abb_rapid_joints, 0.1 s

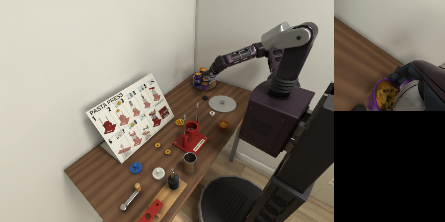R joints 114 62 -123 118 58 -60 75, 502 -245 118, 0 0 -100, 99 -15 0, 45, tips 13 10 105, 20 68 105, 5 67 106, -8 34 47, -18 34 43. Torso joints 598. Base. Camera -47 574 739, 58 -49 -65, -70 -71 -8
MoveAbsJ [114.3,62.3,-123.1,118.3,57.7,-60.4,75.2], vmax, fine, tool0;
g_MoveTo 45.0;
Set_thumb [12.8,9.8,104.7];
Set_index [19.8,67.8,105.5];
Set_middle [5.3,67.0,105.6];
Set_ring [-8.1,34.4,47.5];
Set_little [-18.1,34.4,43.2];
Set_torso [597.9];
Set_base [0.0,0.0,0.0];

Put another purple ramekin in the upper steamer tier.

MoveAbsJ [114.4,65.1,-122.3,112.1,59.2,-62.5,73.8], vmax, fine, tool0;
g_MoveTo 30.0;
Set_thumb [13.7,28.6,101.8];
Set_index [18.9,58.2,104.4];
Set_middle [5.2,56.5,103.4];
Set_ring [-8.9,35.2,46.7];
Set_little [-18.0,35.1,42.4];
